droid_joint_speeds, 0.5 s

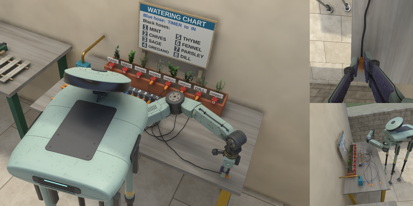R joints 44 104 88 83 -103 -94 -31, 265 -573 64, 0 0 -100, 99 -11 0, 13. Torso joints 592. Base. Camera -701 -386 1320, 72 14 -67, 25 -97 6

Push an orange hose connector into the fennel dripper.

[-0.32, 0.17, -0.10, 0.03, -0.16, -0.09, -0.46, 1.00, 0.001, 0.000, 0.000, 0.000]
